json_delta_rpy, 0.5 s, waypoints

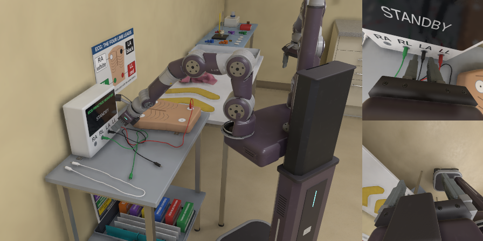R 339 -451 211, 9 -9 -99, -98 -16 -8, 94. L 488 520 88, 55 45 -70, 64 -77 1, 26. Base. Camera -763 977 805, 74 -48 -47, -54 -84 -1

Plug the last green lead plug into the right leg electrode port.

{"right": {"position": {"x": -0.2, "y": -0.6, "z": -0.2}, "rotation": {"roll": 0.1, "pitch": 0.0, "yaw": 0.0}}, "left": {"position": {"x": -92.1, "y": 8.3, "z": 21.9}, "rotation": {"roll": -4.3, "pitch": -4.8, "yaw": 30.1}}}
